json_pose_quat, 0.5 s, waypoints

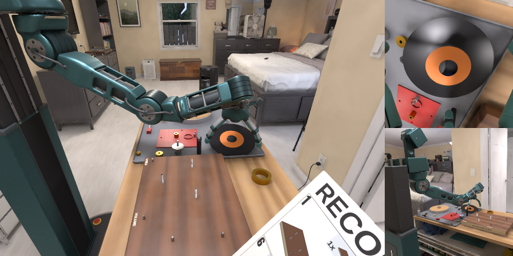R 644 -39 52, 6 24 -97, -24 -94 -24, 148, tips 0 -103 141, 88 51 141, -88 51 141. Base. Camera 445 -671 423, 7 88 -47, 100 -8 -1
{"arm": {"position": [0.644, -0.039, 0.052], "rotation": [0.122, -0.985, 0.121, -0.016], "gripper": 0.148, "thumb": [0.000, -0.103, 0.141], "index": [0.088, 0.051, 0.141], "middle": [-0.088, 0.051, 0.141]}, "base": [0.000, 0.000, 0.000]}

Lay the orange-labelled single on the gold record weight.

{"arm": {"position": [0.645, -0.032, 0.026], "rotation": [0.124, -0.985, 0.121, -0.022], "index": [0.089, 0.051, 0.140], "middle": [-0.089, 0.051, 0.141]}}
